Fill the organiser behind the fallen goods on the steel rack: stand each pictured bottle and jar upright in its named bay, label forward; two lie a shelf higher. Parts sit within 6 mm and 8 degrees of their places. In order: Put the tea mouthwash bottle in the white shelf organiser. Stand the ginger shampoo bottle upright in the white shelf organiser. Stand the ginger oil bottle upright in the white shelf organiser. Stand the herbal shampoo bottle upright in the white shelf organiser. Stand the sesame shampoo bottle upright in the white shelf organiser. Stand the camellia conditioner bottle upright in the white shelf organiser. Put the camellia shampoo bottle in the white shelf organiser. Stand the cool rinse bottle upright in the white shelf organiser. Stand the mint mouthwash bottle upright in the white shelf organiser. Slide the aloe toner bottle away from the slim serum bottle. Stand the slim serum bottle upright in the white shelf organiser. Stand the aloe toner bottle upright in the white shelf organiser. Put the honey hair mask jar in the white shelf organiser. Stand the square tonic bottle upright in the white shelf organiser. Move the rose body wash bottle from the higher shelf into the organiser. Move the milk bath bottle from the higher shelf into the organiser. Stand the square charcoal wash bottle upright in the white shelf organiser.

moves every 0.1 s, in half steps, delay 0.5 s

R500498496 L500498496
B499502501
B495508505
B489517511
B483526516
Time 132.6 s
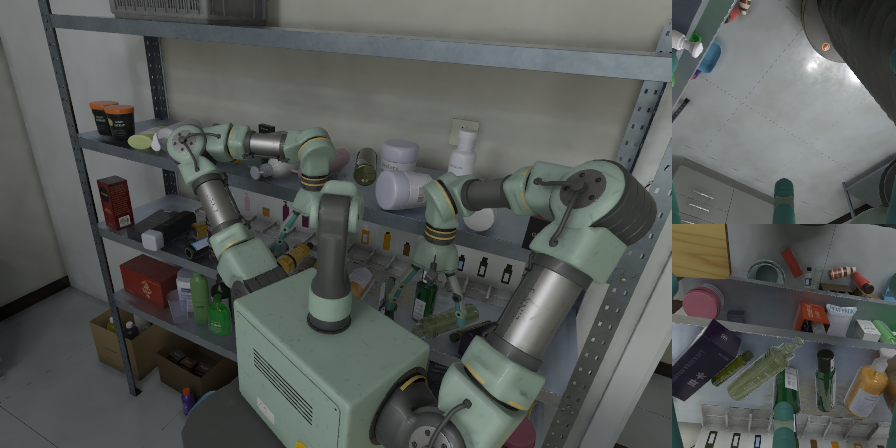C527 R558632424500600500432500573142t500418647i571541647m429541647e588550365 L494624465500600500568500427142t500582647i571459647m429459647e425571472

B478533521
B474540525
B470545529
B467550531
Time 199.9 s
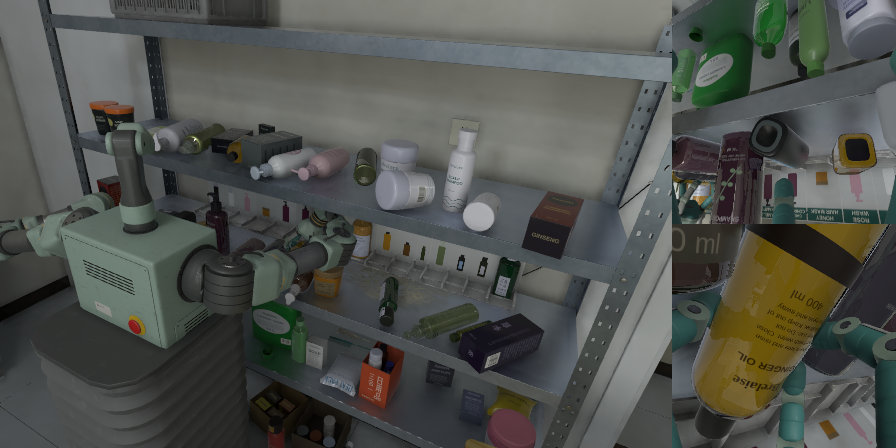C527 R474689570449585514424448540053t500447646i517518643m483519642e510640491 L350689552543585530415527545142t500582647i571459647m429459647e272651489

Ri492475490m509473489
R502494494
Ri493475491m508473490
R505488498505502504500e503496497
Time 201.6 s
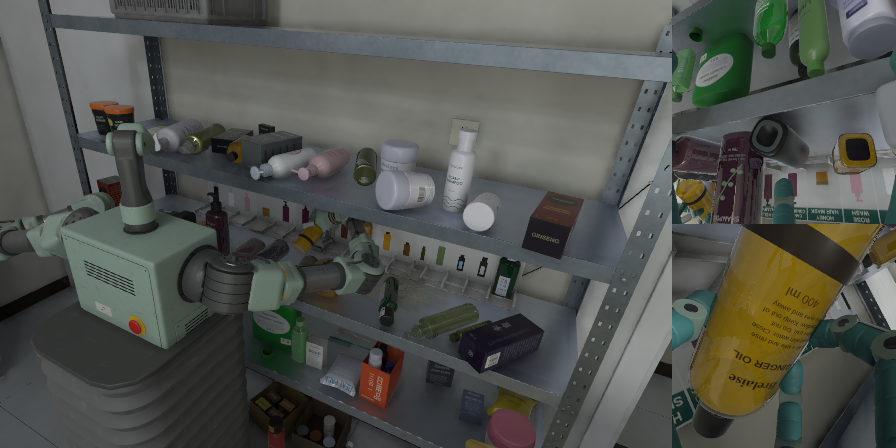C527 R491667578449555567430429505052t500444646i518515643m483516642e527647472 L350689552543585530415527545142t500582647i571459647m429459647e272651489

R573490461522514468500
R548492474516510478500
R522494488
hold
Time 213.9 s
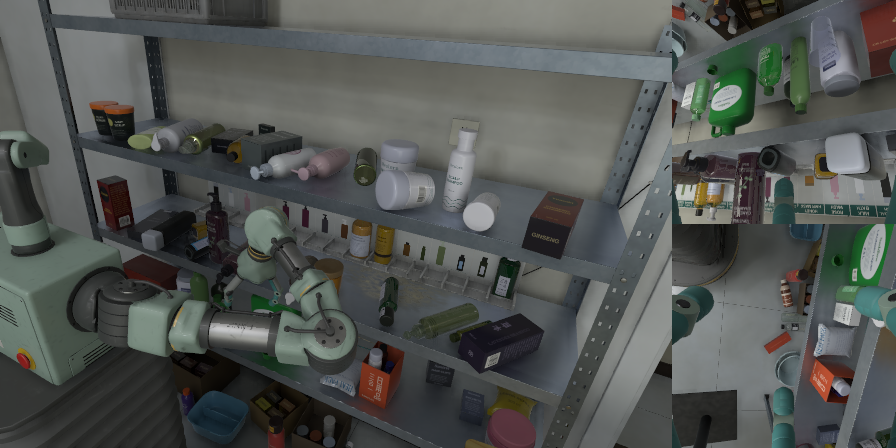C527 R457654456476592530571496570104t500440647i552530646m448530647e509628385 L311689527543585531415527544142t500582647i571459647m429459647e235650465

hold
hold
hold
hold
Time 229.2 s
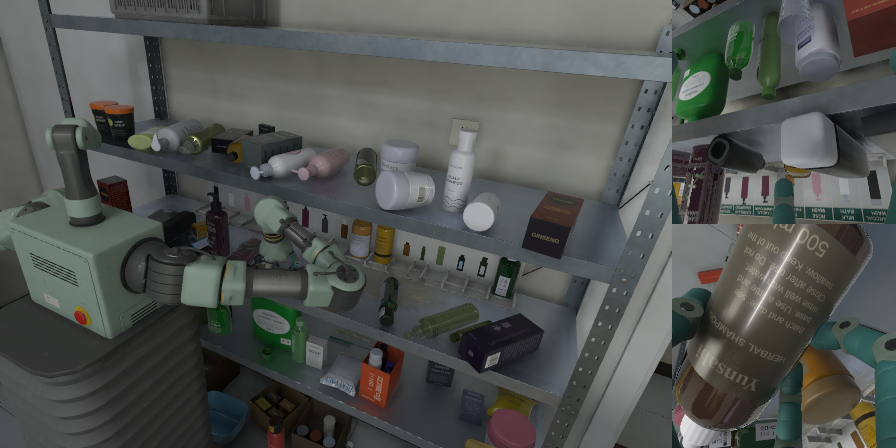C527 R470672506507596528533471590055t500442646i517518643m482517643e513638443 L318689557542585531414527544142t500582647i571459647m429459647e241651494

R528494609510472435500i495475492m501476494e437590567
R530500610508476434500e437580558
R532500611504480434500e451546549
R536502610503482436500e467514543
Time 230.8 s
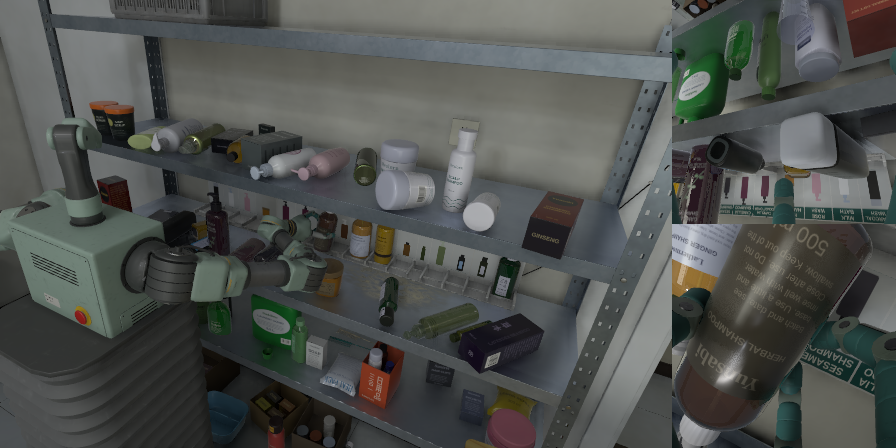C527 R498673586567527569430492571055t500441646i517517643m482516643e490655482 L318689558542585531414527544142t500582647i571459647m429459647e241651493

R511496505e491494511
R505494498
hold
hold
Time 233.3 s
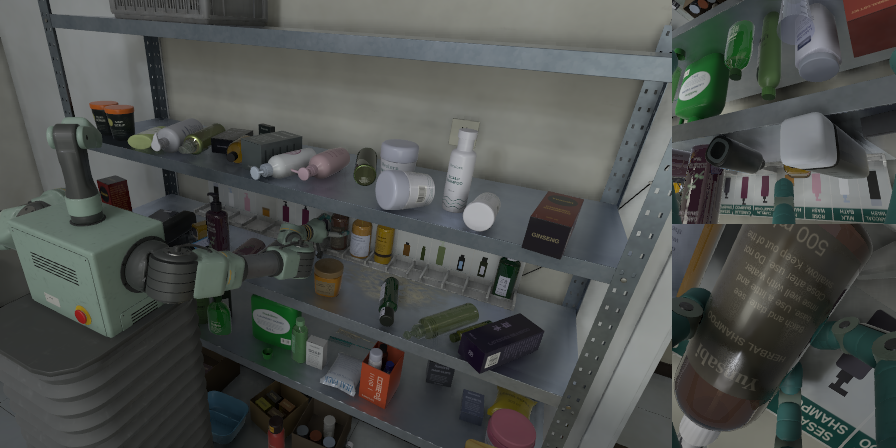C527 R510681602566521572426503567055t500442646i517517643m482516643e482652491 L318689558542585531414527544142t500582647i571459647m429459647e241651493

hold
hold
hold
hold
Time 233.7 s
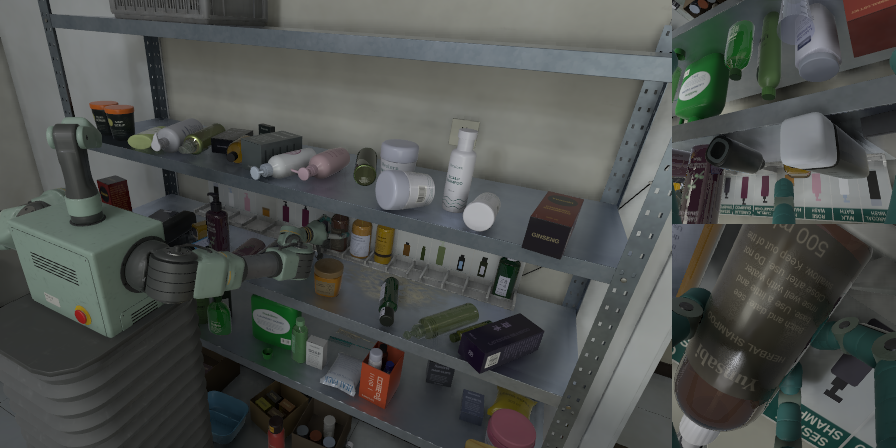C527 R510683602566520572426503567055t500441646i517517643m482516643e481653491 L318689558542585531414527544142t500582647i571459647m429459647e241651493

hold
R500496494500500500500t500529496i494485495m503487497
Rt500509500i499496499m501496499
R500496494502500501500t500499500i501500500m499500500
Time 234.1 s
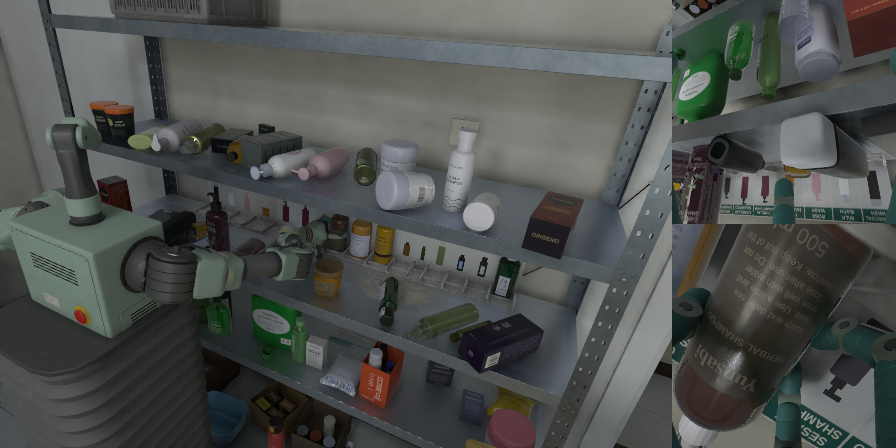C527 R510683602566521572426503567055t500441646i517517643m482516643e481653491 L318689558542585531414527544142t500582647i571459647m429459647e241651493

R502496494t500498500i502500500m497500500
R503496493501500503500t500497500i503500500m496500500
Rt500497500i505501500m494501500
Rt500490500i526510502m474511502
R505498493t500487501i541515502m461517502
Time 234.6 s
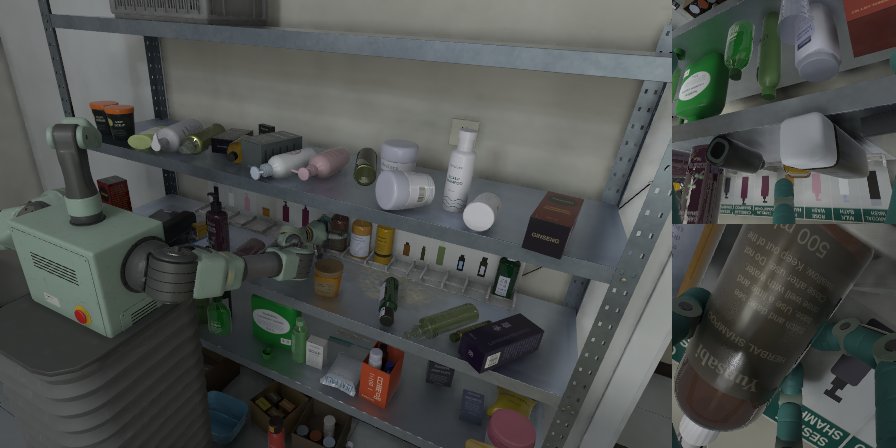C527 R510683602566521572426503567058t500440646i517519643m482518643e482653491 L318689558542585531414527544142t500582647i571459647m429459647e241651493

R504496495502500501500t500492501i534512502m467512502
R505494493t500495500i515505500m485504500
R507492494501502503500t500497499i501499500m499499500
R507490494
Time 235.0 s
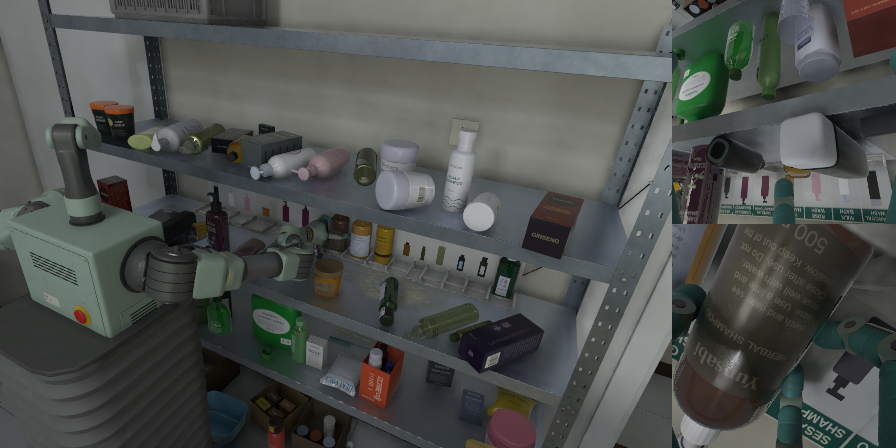C527 R510683602566521573426502567066t500436646i521521643m478520643e482653491 L318689557542585531414527544142t500582647i571459647m429459647e241651493

R505488493t500497498
R505488493502500501500t500496498
hold
Rt500495499m500499500
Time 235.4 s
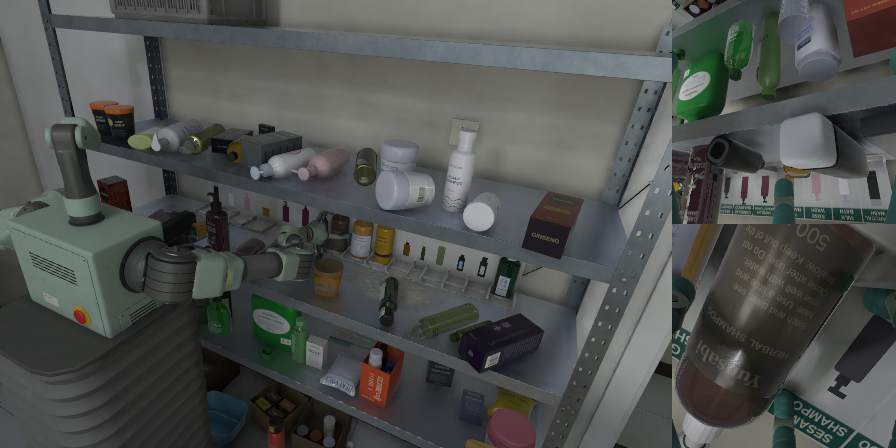C527 R510682601566521573426501567118t500428647i555533646m444532646e483653491 L318689557542585531414527544142t500582647i571459647m429459647e241651493

hold
Rt500495499
hold
Rt500496500
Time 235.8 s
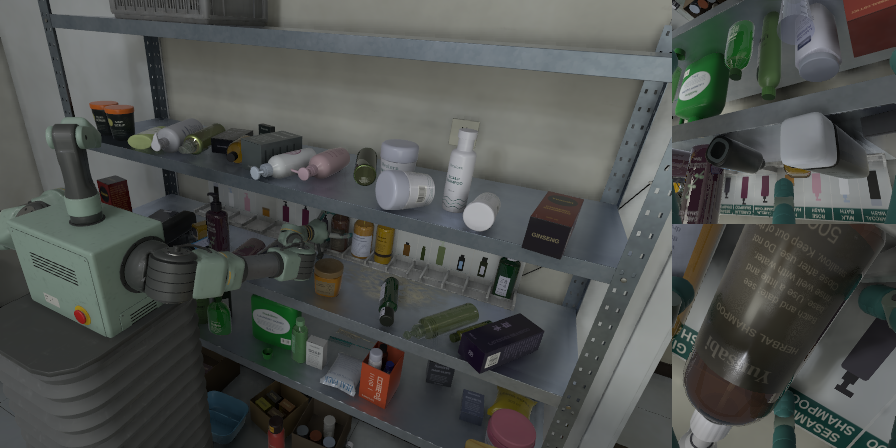C527 R511681601566521572426500567115t500428646i554531646m446532646e483653490 L318689557542585531414527544142t500582647i571459647m429459647e241651493

Rt500514501
Rt500519501
Rt500518500
Rt500508499
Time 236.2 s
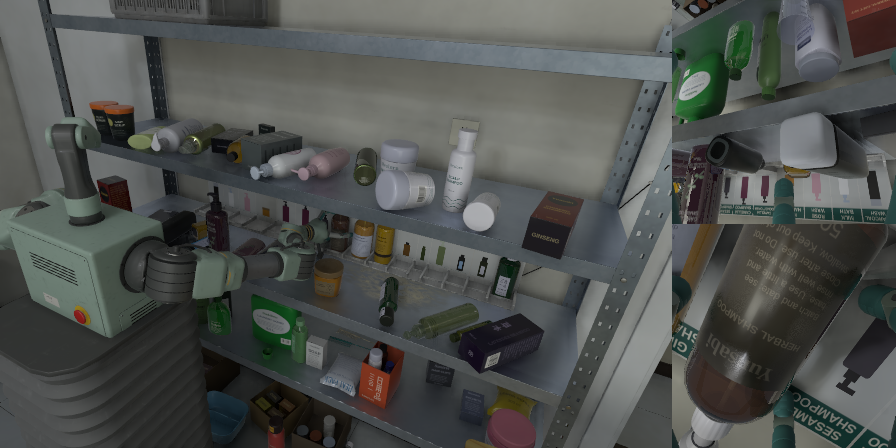C527 R511681601566521572426500567116t500426646i554531646m446531646e483653490 L318689557542585531414527544142t500582647i571459647m429459647e241651493

Rt500496499
Rt500489499
Rt500485499
Rt500494500
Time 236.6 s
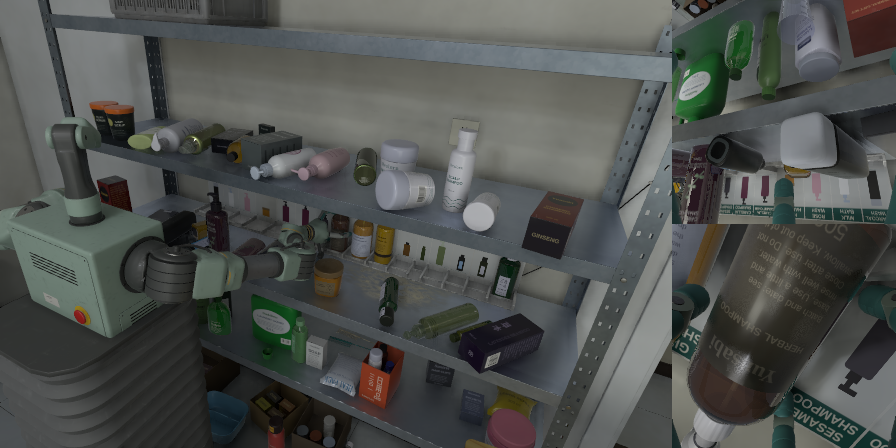C527 R511681601566521572426500568106t500441647i554531646m446531646e483653490 L318689557542585531414527544142t500582647i571459647m429459647e241651493

Rt500501500
Rt500506501
Rt500504501
hold
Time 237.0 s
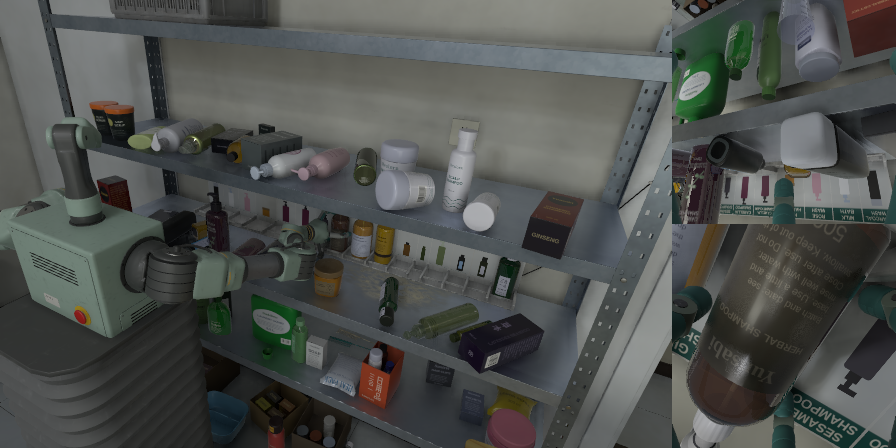C527 R511681601566521572426500567109t500437646i554531646m446531646e483653490 L318689557542585531414527544142t500582647i571459647m429459647e241651493

hold
R499496493
R494494489
R487492479
R478490469499500502500
R466486458496496509500
R455480451491494516500
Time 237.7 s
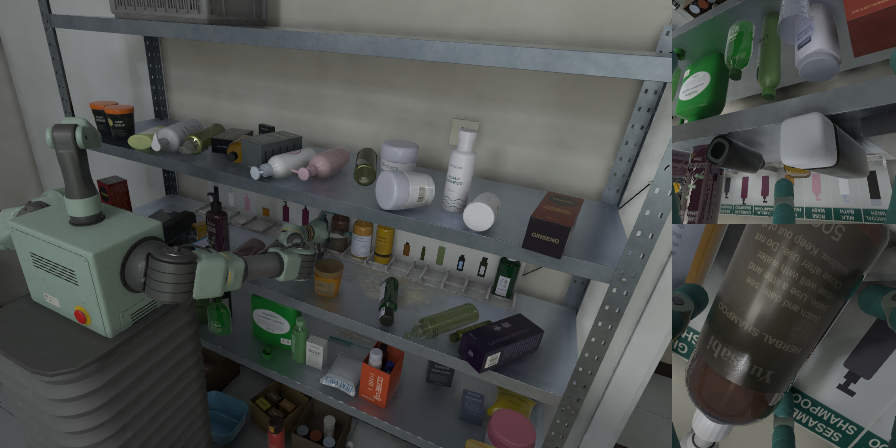C527 R511681601566521572426500567109t500437647i554531646m446531646e483653490 L318689557542585531414527544142t500582647i571459647m429459647e241651493

R448478448483488530500e542470466
R444478448477482540500
R444478446473478549500
R444482446471474553500
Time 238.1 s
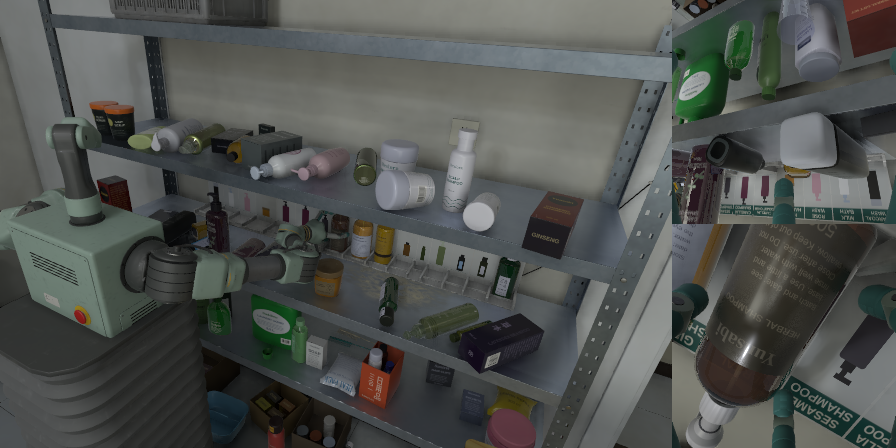C527 R508680597565522572426500567109t500437647i554531646m446531646e485653488 L318689558542585531414527544142t500582647i571459647m429459647e241651493

R444486446470472557500
R444490446468472556500
R441492445470470557500
R437496443470470557500
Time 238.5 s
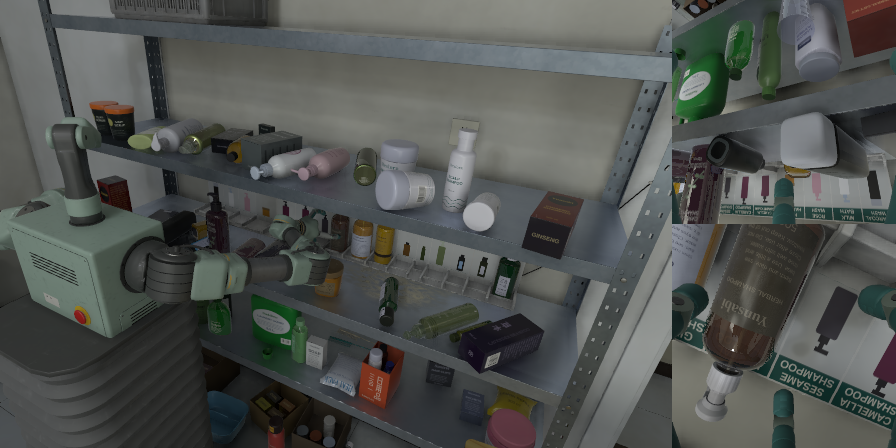C527 R498677589554541574421492561109t500437647i554531646m446531646e493650481 L318689557542585531414527544142t500582647i571459647m429459647e241651493

R431498443471468555500
R424500444471466555500
R420502447472466551500
R422502452474470546500
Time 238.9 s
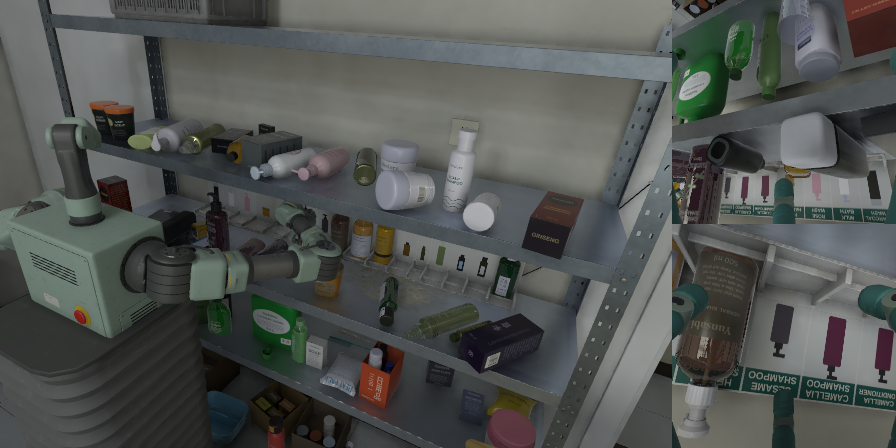C527 R487676579523568570418475551109t500437647i554531646m446531646e500641474 L318689557542585531414527544142t500582647i571459647m429459647e241651493

R440500462482476534500
R461498475488484523500
R480498485
R492498492496496505500
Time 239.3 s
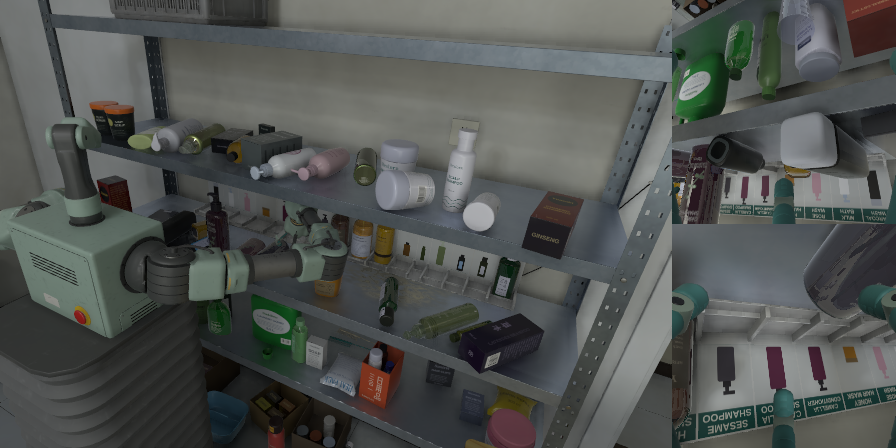C527 R473677569485581557420456541109t500437647i554531646m446531646e504637469 L318689557542585531414527544142t500582647i571459647m429459647e241651493

hold
hold
hold
hold
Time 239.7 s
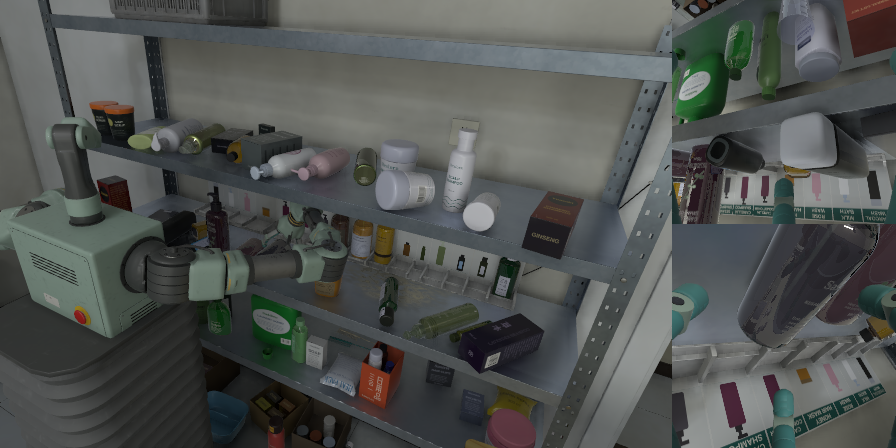C527 R463678563462581544425445536109t500437647i554531646m446531646e504637469 L318689558542585531414527544142t500582647i571459647m429459647e241651493

hold
R501498498
R501500498
hold
hold
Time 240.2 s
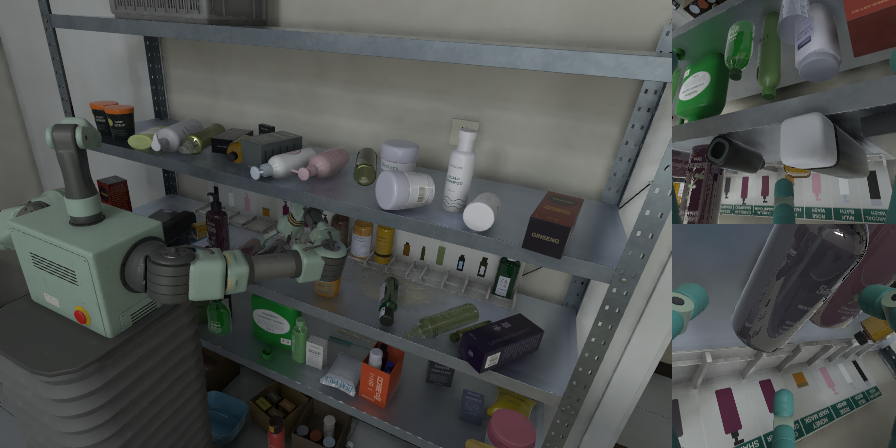C527 R462678563461581543425445536109t500437647i554531646m446531646e504638469 L318689557542585531414527544142t500582647i571459647m429459647e241651493

hold
R496500498499498502500t500498500i503502500m497502500
R492504499495496502500
R482512501490494502500
R478518502486492503500
R480516502488492502500
R485512500490494502500
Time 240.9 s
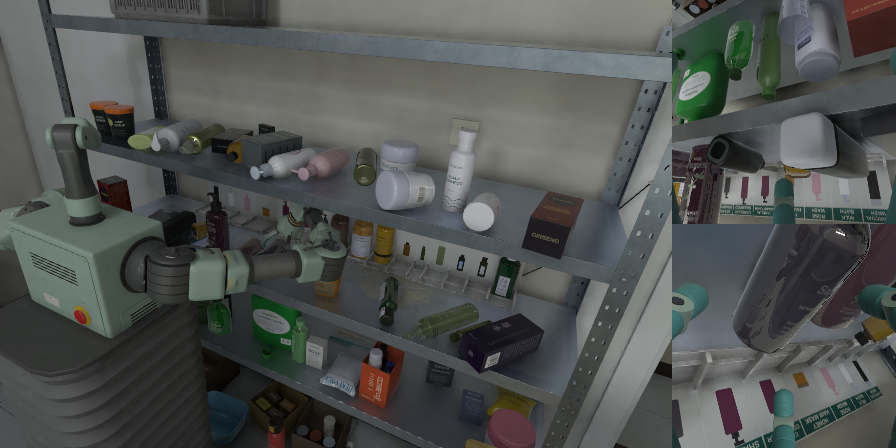C527 R462678563461581543425445536109t500437647i554531646m446531646e503638470 L318689557542585531414527544142t500582647i571459647m429459647e241651493

R492504499
hold
hold
R496502498499498502500
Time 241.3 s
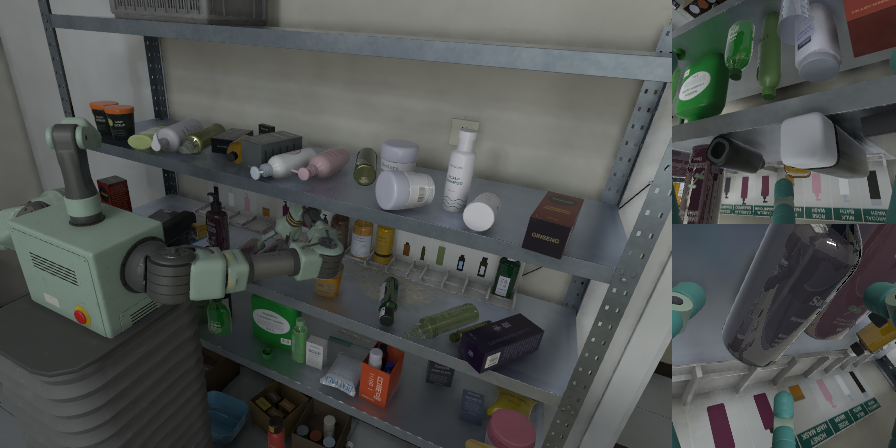C527 R459681563458583536424446536114t500435647i556533646m443533646e501638473 L318689557542585531414527544142t500582647i571459647m429459647e241651493

R492508499497496503500
R482518501492494503500
R475526503490494504500
R474530504491494505500
R479528504494496504500
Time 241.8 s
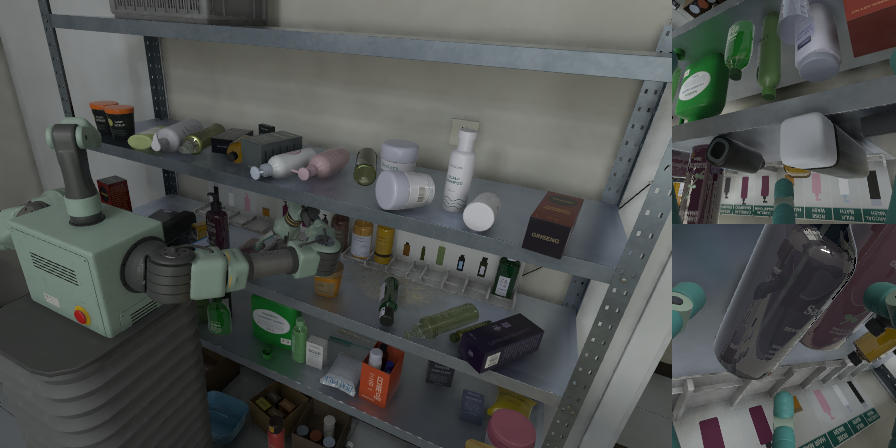C527 R457682563456584532424446536114t500435647i556533646m443533646e499638476 L318689557542585531414527544142t500582647i571459647m429459647e241651493

R487520501
R492512499
hold
R499500497500500500500
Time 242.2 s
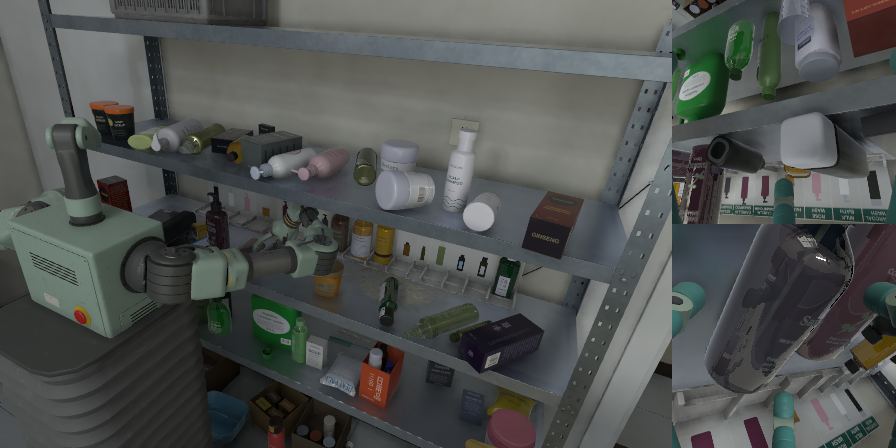C527 R454685564454584528424446536114t500435647i556533646m443533646e497640479 L318689557542585531414527544142t500582647i571459647m429459647e241651493

hold
hold
Rt500510500i492495500m508496500
Rt500514500i489493500m511494500
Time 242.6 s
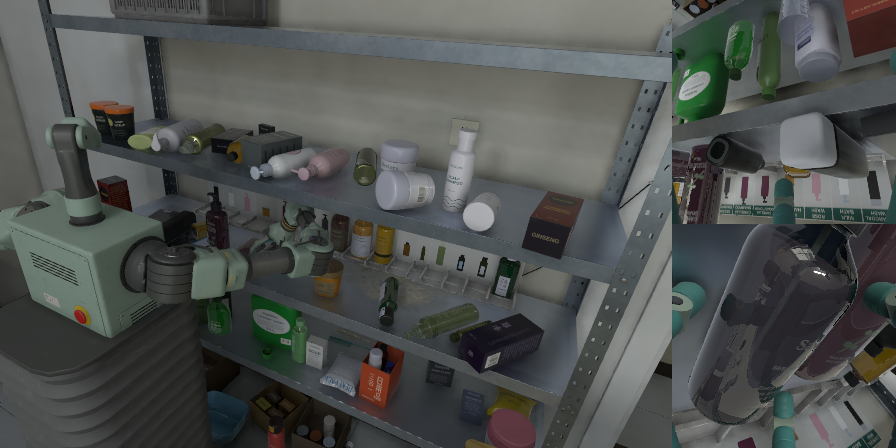C527 R451690565452584524424446536114t500435647i556533646m443533646e495642481 L318689558542585531414527544142t500582647i571459647m429459647e241651493

Ri489494500m511494500
Ri495497500m509495500
Rt500491499i501500500m505497500
Ri501500500m504497500
Rt500498500i499499500m501499500
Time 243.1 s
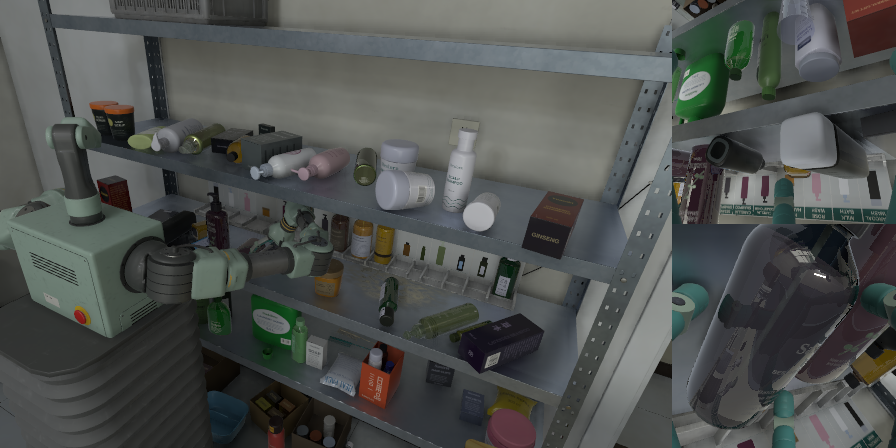C527 R451690565452584524424446537100t500443647i550529646m449530646e495642481 L318689557542585531414527544142t500582647i571459647m429459647e241651493

Rt500517500i481489498m517490498
Rt500531497i465480491m532480491
Rt500537492i458475483m541475483
Ri471478488m529478487
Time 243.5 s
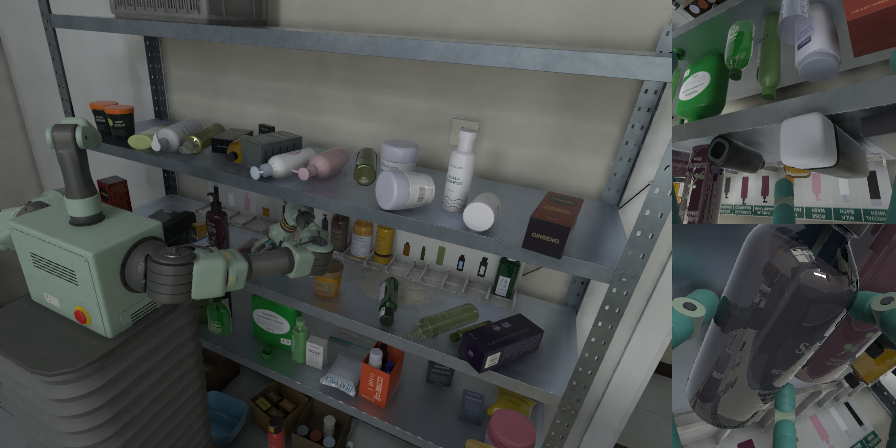C527 R451690565452584524424446536094t500442647i547528646m455527646e495642481 L318689557542585531414527544142t500582647i571459647m429459647e241651493

Rt500534493i487481494m515480493
Rt500526496i503485500m498484500
Rt500519498i511488502m490488502
Rt500515499i512491502m488491502
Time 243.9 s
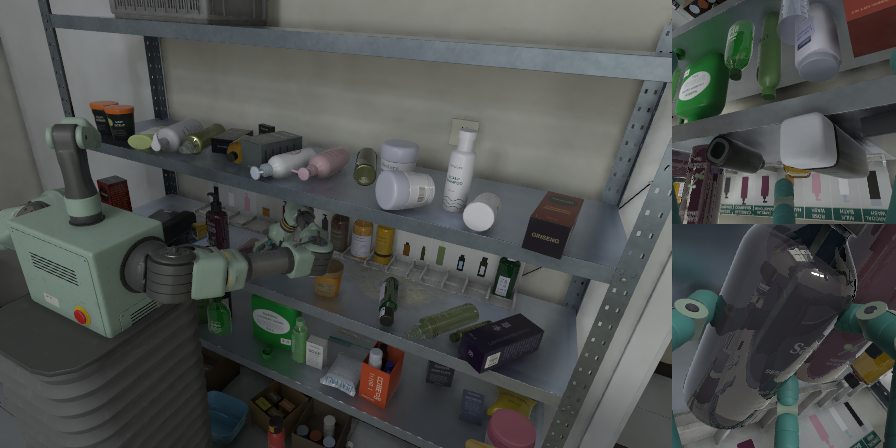C527 R451690565452584524424446536071t500445647i530523645m470523645e495642481 L318689557542585531414527544142t500582647i571459647m429459647e241651493

Rt500513499i512494501m488493501
Rt500511500i507497501m492496501
Rt500509500i506498501m494497501
R502496496t500507500i506498501m493498501
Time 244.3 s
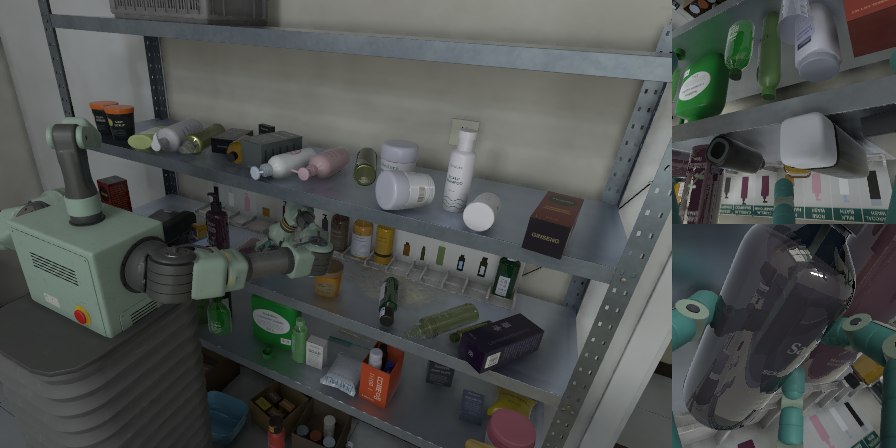C527 R451690565452584524424446537063t500445647i523522644m477522644e495642481 L318689557542585531414527544142t500582647i571459647m429459647e241651493

R504494495i507498501m493498501
R509492493t500506500i507498501m493498501
R515490491
R521492487
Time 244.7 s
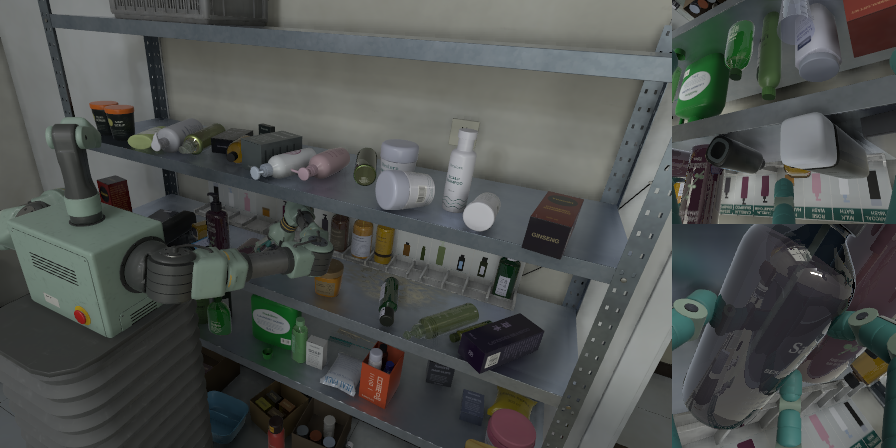C527 R451690565452584524424446536070t500444647i529523645m472523645e495642481 L318689557542585531414527544142t500582647i571459647m429459647e241651493

R523494486i504497500m496497500
R521496487t500508500i501496500m499496500
R515496489t500510500i498495499m502494499
R509498493t500512500i495493499m505493499
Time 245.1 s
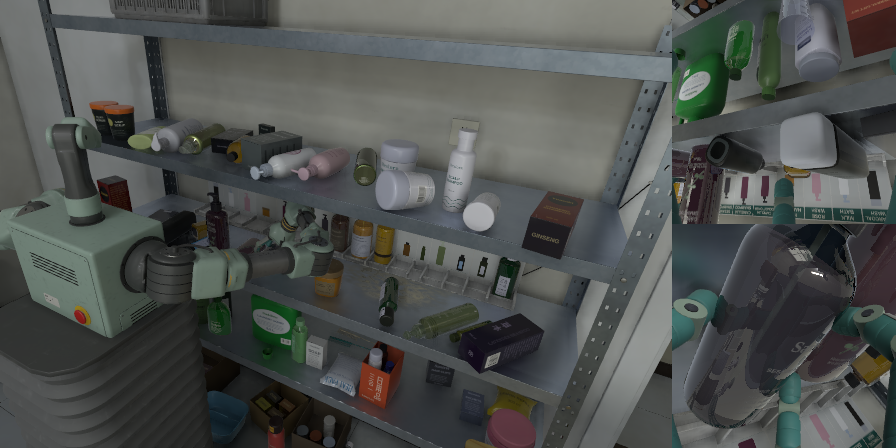C527 R452690565452584524424446537076t500444647i534525646m467525646e495642481 L318689558542585531414527544142t500582647i571459647m429459647e241651493

Rm504493499
Ri497494499
Rt500510499i498495499m501495499
Rt500509500i500496500m500495500
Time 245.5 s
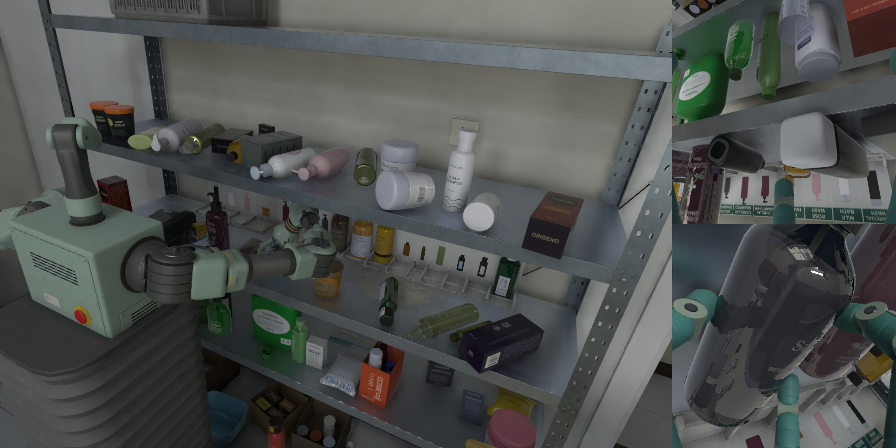C527 R455690563452584524424446536078t500444647i536525647m465525647e497642479 L318689557542585531414527544142t500582647i571459647m429459647e241651493

Rt500508500m499496500
R500498496t500504500i500498500m500498500
Rt500501500i499500500m501500500
Rt500499500i501500500m499500500
Rt500497500i503501500m498501500
Rt500496500i504501500m496501500
Rt500492500i512505500m488505500
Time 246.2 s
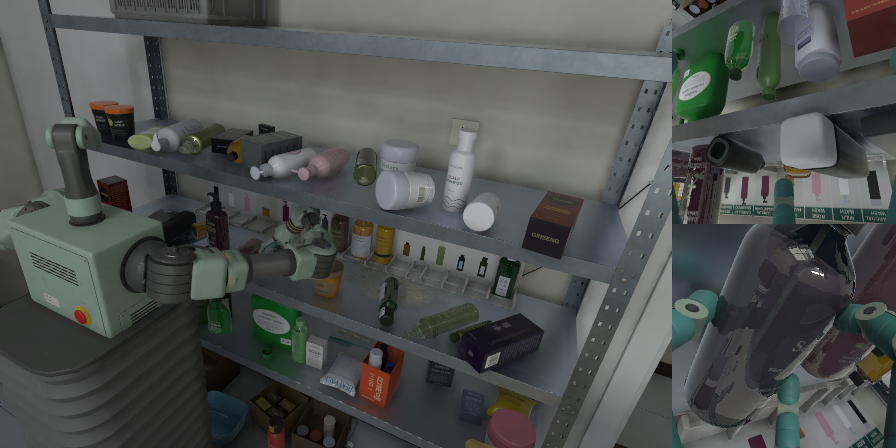C527 R456690563452584524424446537078t500445647i535525647m466525646e497642478 L318689557542585531414527544142t500582647i571459647m429459647e241651493

Rt500486500i522509500m477509500
R501498498t500491500i518507500m481507500
Rt500498500
Rt500504500i503500500m496500500
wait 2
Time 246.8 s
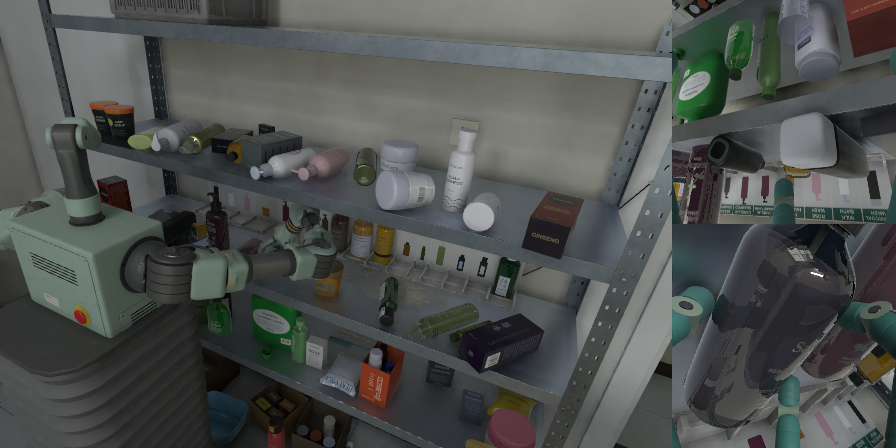C527 R456690562452584524424446537088t500439647i539527647m461527647e497642478 L318689557542585531414527544142t500582647i571459647m429459647e241651493

hold
hold
R502498496501500498500
R501498498500500496500
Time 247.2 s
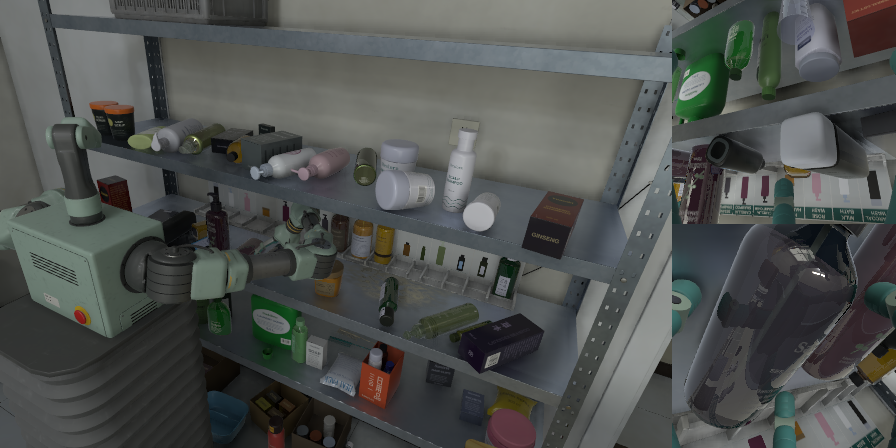C527 R456690563452584524424446537116t500434647i557533647m442533647e497642478 L318689557542585531414527544142t500582647i571459647m429459647e241651493

R499498497498500490500
R496498498498502484500
R496498498498504480500
R496500500497504475500
R496500498497504475500
R494502498497504475500
R495502496497504477500
